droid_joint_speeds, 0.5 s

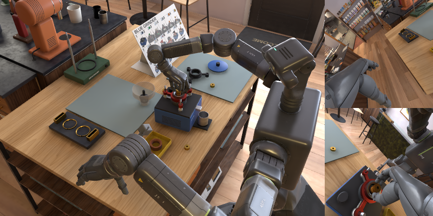R joints 105 21 -114 58 125 -115 -156, 491 -211 183, 0 0 -100, -98 -18 0, 29, tips 15 25 125, 24 68 125, 6 68 125, -10 40 66, -21 39 60. L joints 11 109 18 94 107 -78 9, 399 487 408, 0 0 -100, -100 0 0, 96, tips 15 12 123, 21 -106 124, 4 -106 125, -13 -107 122, -28 -104 102. Torso joints 296. Base. Camera 27 858 1142, 34 -65 -68, -90 -44 -2

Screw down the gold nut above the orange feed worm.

[0.00, 0.00, 0.00, 0.00, 0.00, 0.00, 0.01, 0.84, 0.000, 0.012, 0.001, 0.000, -0.016, 0.001, 0.000, -0.017, 0.001, 0.000, 0.000, 0.000, 0.000, 0.000, 0.000, 0.00, 0.00, 0.00, 0.00, 0.00, 0.00, 0.00, 0.00, 0.000, 0.000, 0.000, 0.000, 0.000, 0.000, 0.000, 0.000, 0.000, 0.000, 0.000, 0.000, 0.000, 0.000, 0.000, 0.000, 0.000, 0.000, 0.000]
